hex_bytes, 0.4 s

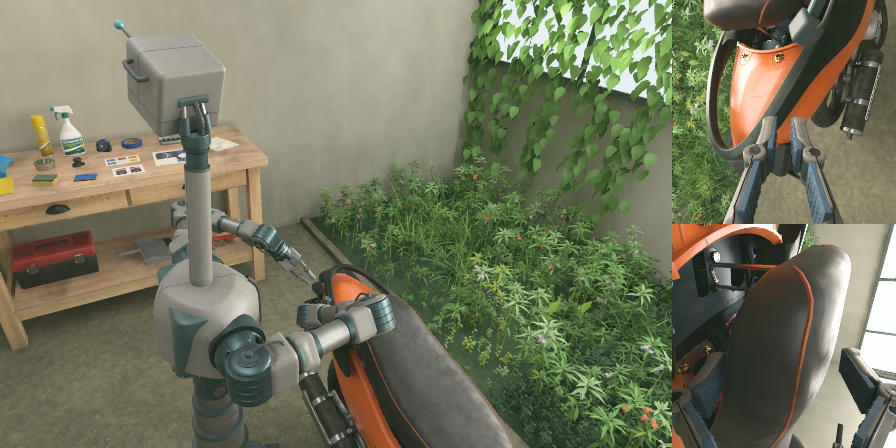R 138 1049 1137, 87 39 30, 37 -92 15, 96. L -57 970 1269, 67 75 -1, -65 57 -50, 13. Base. Camera 1332, 2 51 86, 100 -4 0

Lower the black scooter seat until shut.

84474F8507EC7FC7B8010800800800800800800DE4800800800
